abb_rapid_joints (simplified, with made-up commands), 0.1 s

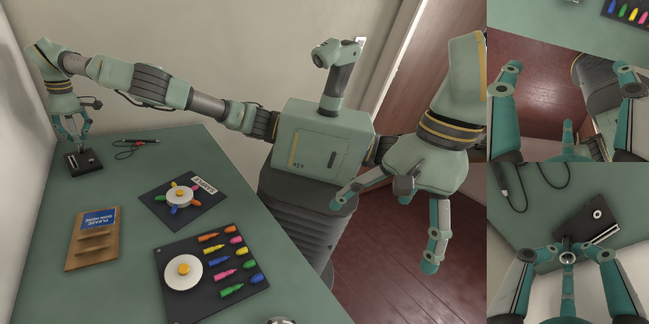R joints 122 34 88 53 22 113 63, 320 -724 924, 0 0 -100, 99 -15 0, 16, tips 0 -17 147, 14 8 146, -13 8 146. L joints 130 25 -93 87 -103 133 -73, 438 112 1056, 0 0 -100, 0 -100 0, 142, tips 0 82 147, 71 -41 147, -71 -41 147. Torso joints 158. Base. Camera 770 -53 1324, -80 -22 -57, -32 94 10
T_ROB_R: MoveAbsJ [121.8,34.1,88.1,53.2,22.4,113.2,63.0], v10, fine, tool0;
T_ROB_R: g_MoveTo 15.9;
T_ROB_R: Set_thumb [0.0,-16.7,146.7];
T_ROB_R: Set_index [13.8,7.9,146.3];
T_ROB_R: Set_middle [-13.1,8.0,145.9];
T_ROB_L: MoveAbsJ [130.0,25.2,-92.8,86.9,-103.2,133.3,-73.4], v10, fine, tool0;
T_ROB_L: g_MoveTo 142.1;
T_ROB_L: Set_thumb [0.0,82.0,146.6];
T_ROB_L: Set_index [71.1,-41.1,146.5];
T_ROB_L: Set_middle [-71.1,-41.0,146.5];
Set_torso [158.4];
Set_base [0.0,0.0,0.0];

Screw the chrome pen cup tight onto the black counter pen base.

T_ROB_R: MoveAbsJ [115.6,34.4,79.4,53.7,28.7,121.9,92.1], v400, fine, tool0;
T_ROB_R: g_MoveTo 1.0;
T_ROB_R: Set_thumb [0.0,-4.7,140.8];
T_ROB_R: Set_index [0.1,-0.7,138.4];
T_ROB_R: Set_middle [-0.9,0.6,138.6];
Set_base [0.0,0.1,0.0];
